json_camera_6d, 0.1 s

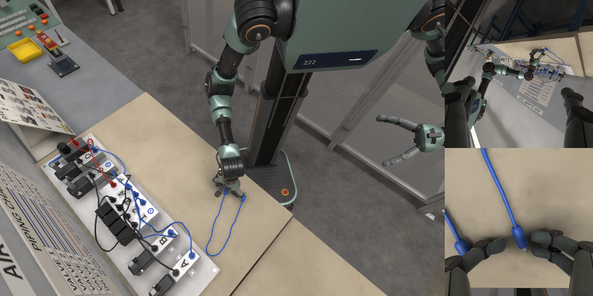R 23 175 1013, -4 46 89, -81 -53 24, 34, tips 0 -27 129, 12 24 130, -12 24 130. L 527 -25 784, -94 6 34, 1 99 -16, 126, tips 0 75 145, 12 -74 147, -12 -74 147. Base. Camera 1780, 2 -51 -86
{"right": {"position": [0.023, 0.175, 1.013], "rotation": [-0.583, 0.709, -0.397, -0.811, -0.532, 0.242], "gripper": 0.034, "thumb": [0.000, -0.027, 0.129], "index": [0.012, 0.024, 0.130], "middle": [-0.012, 0.024, 0.130]}, "left": {"position": [0.527, -0.025, 0.784], "rotation": [0.346, 0.149, 0.926, 0.007, 0.987, -0.161], "gripper": 0.126, "thumb": [0.000, 0.075, 0.145], "index": [0.012, -0.074, 0.147], "middle": [-0.012, -0.074, 0.147]}, "base": [0.000, 0.000, 0.000]}

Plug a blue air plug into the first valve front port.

{"right": {"position": [0.020, 0.177, 1.013], "rotation": [-0.525, 0.748, -0.405, -0.850, -0.481, 0.214], "gripper": 0.034, "thumb": [0.000, -0.026, 0.129], "index": [0.012, 0.025, 0.130], "middle": [-0.012, 0.025, 0.130]}, "left": {"position": [0.526, -0.025, 0.784], "rotation": [0.345, 0.149, 0.927, 0.007, 0.987, -0.161], "gripper": 0.126, "thumb": [0.000, 0.075, 0.145], "index": [0.012, -0.074, 0.147], "middle": [-0.012, -0.074, 0.147]}, "base": [0.000, 0.000, 0.000]}
